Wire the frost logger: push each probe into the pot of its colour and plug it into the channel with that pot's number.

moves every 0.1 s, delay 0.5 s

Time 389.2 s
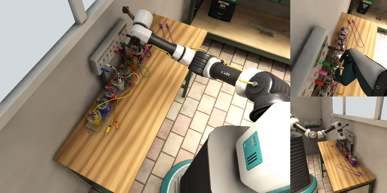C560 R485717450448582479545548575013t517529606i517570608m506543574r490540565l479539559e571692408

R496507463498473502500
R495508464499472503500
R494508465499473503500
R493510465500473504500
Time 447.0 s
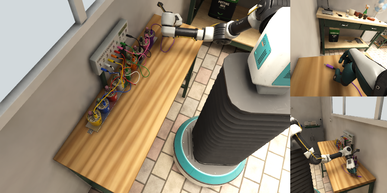C560 R540759539477590537585499553010t517529606i518565608m507543574r490540566l479539559e603718475

R497504505
R494510510
R493512511500501500500
R494512509
R496510506
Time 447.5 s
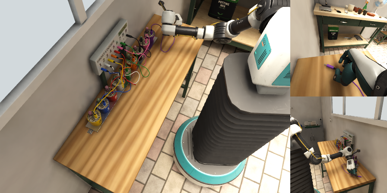C560 R540759539477590537585500553010t517529606i518565608m507543574r490540566l479539559e603718476

R498509503501500500500
R499508501
R500507499
R501503499
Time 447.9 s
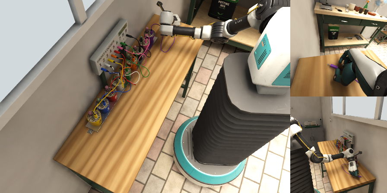C560 R538764544478590537585500552010t517529606i518565608m507543574r490540566l479539559e598716475

hold
hold
Rt500504501i500495500
hold
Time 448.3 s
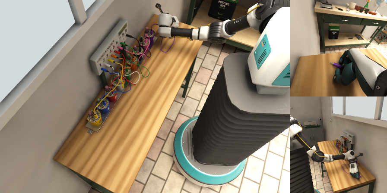C560 R537768545478590538585499552010t517529606i518565608m507543574r490540566l479539559e595716474

hold
Rt500503500i501495500
hold
Rt499498500i500495500
Rt499501499i500497499
